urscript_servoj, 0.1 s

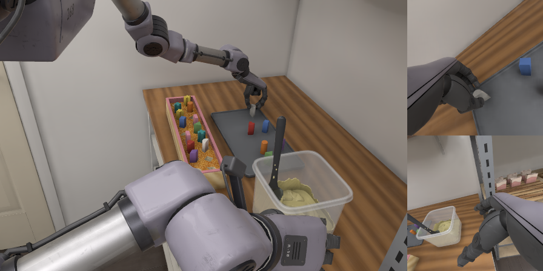R joints -22 40 135 50 -50 50, 393 -232 297, 4 73 -68, 99 -12 -7, 96, tips 15 -12 123, 26 105 124, 5 106 125, -16 106 122, -40 102 103. L joints 15 30 53 36 -36 -8, 496 573 51, 0 0 -100, -97 -24 0, 22, tips 15 -28 124, 22 -66 125, 5 -65 125, -11 -40 66, -27 -37 60. Torso joints 754. Base. Camera 255 -588 698, 4 83 -56, 100 -3 3
servoj([-0.3879, 0.7025, 2.3487, 0.8696, -0.8755, 0.8696]) # right
rq_move(0) # right
set_thumb([0.015, -0.012, 0.123]) # right
set_index([0.026, 0.105, 0.124]) # right
set_middle([0.005, 0.106, 0.125]) # right
set_ring([-0.016, 0.106, 0.122]) # right
set_little([-0.040, 0.102, 0.103]) # right
servoj([0.2626, 0.5319, 0.9215, 0.6274, -0.6301, -0.1398]) # left
rq_move(197) # left
set_thumb([0.015, -0.028, 0.124]) # left
set_index([0.022, -0.066, 0.125]) # left
set_middle([0.005, -0.065, 0.125]) # left
set_ring([-0.011, -0.040, 0.066]) # left
set_little([-0.027, -0.037, 0.060]) # left
set_torso([0.754])
set_base([0.000, 0.000, 0.0000])

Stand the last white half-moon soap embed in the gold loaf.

servoj([0.2709, 0.5275, 0.9012, 0.6306, -0.6196, -0.1518]) # left
rq_move(220) # left
set_thumb([0.015, -0.033, 0.124]) # left
set_index([0.022, -0.061, 0.125]) # left
set_middle([0.005, -0.060, 0.125]) # left
set_little([-0.027, -0.037, 0.059]) # left
set_base([0.000, 0.000, -0.0001])
